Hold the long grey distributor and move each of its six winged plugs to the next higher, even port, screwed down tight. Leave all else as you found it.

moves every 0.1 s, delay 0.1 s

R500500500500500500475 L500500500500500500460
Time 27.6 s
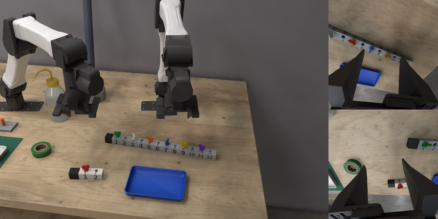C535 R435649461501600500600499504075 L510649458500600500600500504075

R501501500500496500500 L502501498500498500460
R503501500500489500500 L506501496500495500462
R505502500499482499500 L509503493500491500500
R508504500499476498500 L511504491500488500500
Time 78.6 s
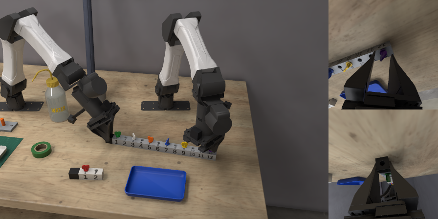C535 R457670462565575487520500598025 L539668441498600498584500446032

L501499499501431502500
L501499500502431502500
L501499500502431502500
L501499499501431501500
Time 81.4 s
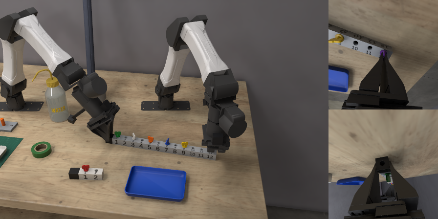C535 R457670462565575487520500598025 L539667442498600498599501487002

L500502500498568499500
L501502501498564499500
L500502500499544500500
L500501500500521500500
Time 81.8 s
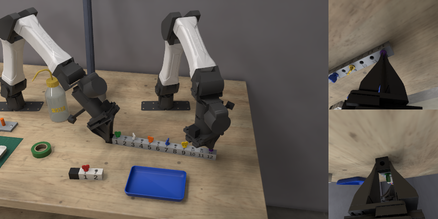C535 R457670462565575487520500598025 L539668442498600498554499416002

hold
hold
L499501499500475501530
L499500498501450501500
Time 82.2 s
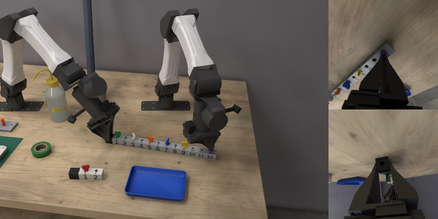C535 R457670462565575487520500598025 L539668442498600498539499408002

L499500498501434501500
L500500499501431502500
L500500499501431502500
L501499499502431502500
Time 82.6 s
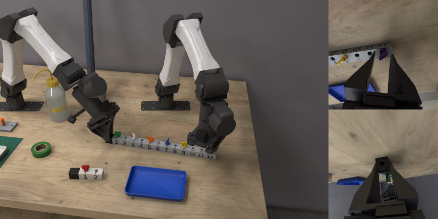C535 R457670462565575487520500598025 L539668441498600498590501456032

L501499499502431501500
L501500499502431501500
L501500500501430501500
L502500500501430502500
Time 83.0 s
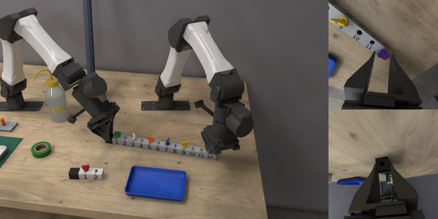C535 R457670462565575487520500598025 L540667441498600498585503552032

L502499501501431502500
L501498501501431501500
L500498500501431501500
L499499500501435501500
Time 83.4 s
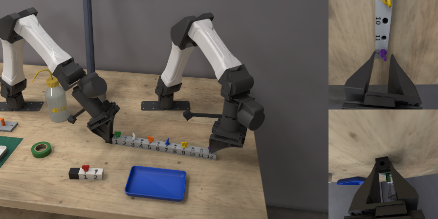C535 R457670462565575487520500598025 L540667441498600498512503599032

L500500500501456501500
L500500500500479501500
hold
hold
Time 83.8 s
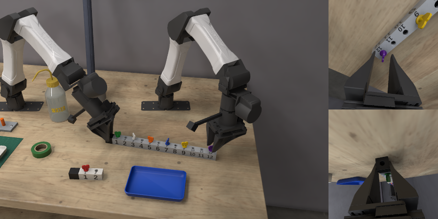C535 R457670462565575487520500598025 L540667441498600498463501593032

L501500500500501499468
L501500500500507499500
L501500500499527499500
L502500500499549499500
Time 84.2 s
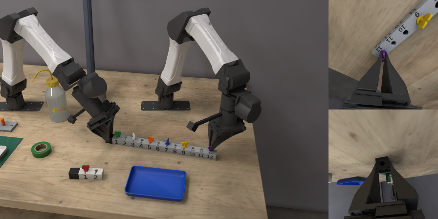C535 R457670462565575487520500598025 L540667441498600498468501595003

L502501500499564498500
L502501499498568498500
L501501498498568498500
L501501498498568498500
